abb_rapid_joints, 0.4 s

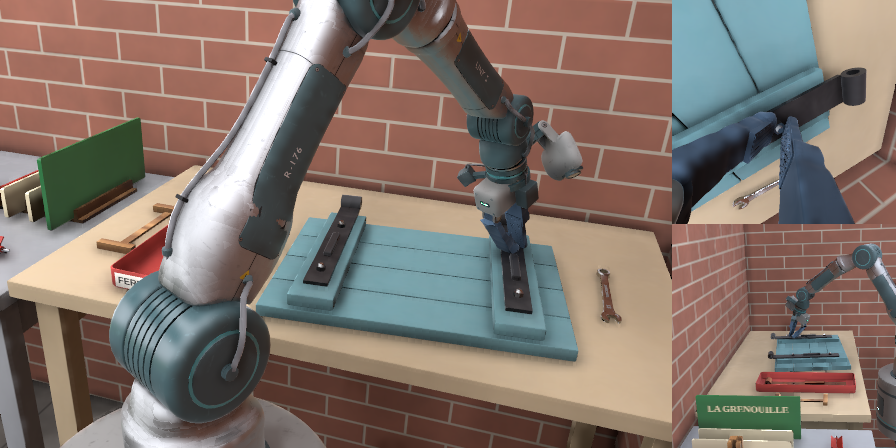R joints 29 27 100 -4 31 98, 583 -324 57, 32 -22 -92, 76 -52 39, 11. Torso joints 29. Base. Camera -460 -280 518, 88 23 -41, 27 -96 4
MoveAbsJ [29.5,26.9,99.7,-4.4,30.5,98.2], vmax, fine, tool0;
g_MoveTo 10.8;
Set_torso [29.0];
Set_base [0.0,0.0,0.0];

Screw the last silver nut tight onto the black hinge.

MoveAbsJ [26.0,28.5,98.0,-19.9,34.7,134.1], vmax, fine, tool0;
g_MoveTo 9.6;
Set_base [0.1,-0.1,0.0];
